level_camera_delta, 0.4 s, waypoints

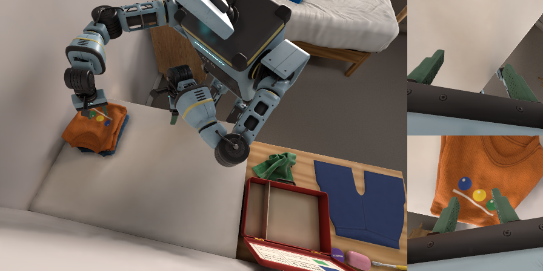R -414 753 459, -13 99 -4, -91 -13 -40, 54. L -101 745 475, -21 97 -7, -16 4 99, 96. Base. Camera 915, 4 90 44, 100 -5 0

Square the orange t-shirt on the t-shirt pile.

R511515464495528493500 L538503484503493493506 B501500500
